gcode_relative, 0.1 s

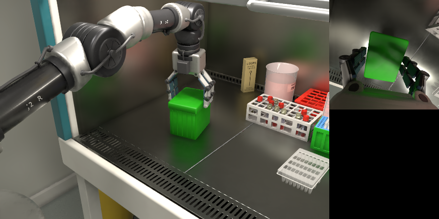R 470 537 107, 5 9 -100, 87 -49 0, 102. Camera 374 -407 562, 1 89 -46, 100 -3 -3

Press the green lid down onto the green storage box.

G91 G1 X-0.2 Y0.4 Z0.6 A0.0 B0.0 C0.0 S109.5
